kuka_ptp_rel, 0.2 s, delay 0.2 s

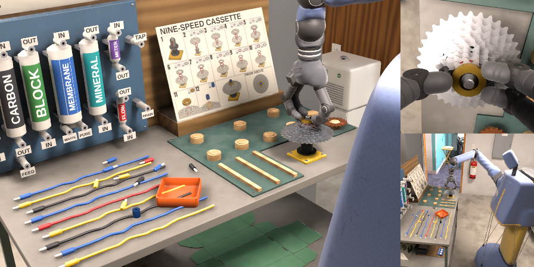R joints 138 69 -135 122 -83 14 146, 580 -497 935, -1 0 -100, 99 -16 -1, 31, tips 0 -28 158, 15 24 161, -15 27 161. Torso joints 582. Camera -172 675 1521, 65 -64 -41, -72 -69 -5

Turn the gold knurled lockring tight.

PTP_REL {A1 1.42, A2 -0.51, A3 -1.08, A4 0.09, A5 0.26, A6 0.47, A7 -0.04}
GRIP(43.5)
SET_thumb({thumb_x 0.0, thumb_y -1.2, thumb_z 0.5})
SET_index({index_x 0.0, index_y 3.5, index_z 0.2})
SET_middle({middle_x 0.0, middle_y 1.6, middle_z -0.1})
